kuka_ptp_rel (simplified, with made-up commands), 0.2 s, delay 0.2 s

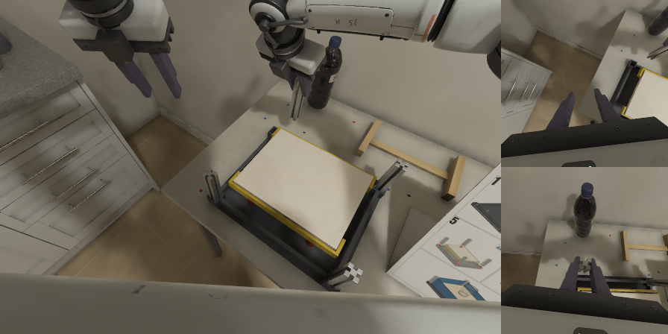R joints 99 7 -104 70 -108 87 -78, 625 -97 977, 41 -33 -85, -63 -78 1, 24. L joints 117 45 -106 107 -86 79 -119, 506 200 1049, 29 0 -96, 0 -100 0, 50. Torso joints 374. Base. Head 3 56. Camera 141 4 1331, 56 3 -83, 5 -100 0

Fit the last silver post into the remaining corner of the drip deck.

R: PTP_REL {A1 -0.53, A2 -0.86, A3 -0.17, A4 0.14, A5 -0.35, A6 -0.78, A7 -0.08}
R: GRIP(0.2)
L: PTP_REL {A1 0.01, A2 0.06, A3 0.00, A4 0.05, A5 -0.01, A6 -0.01, A7 -0.01}
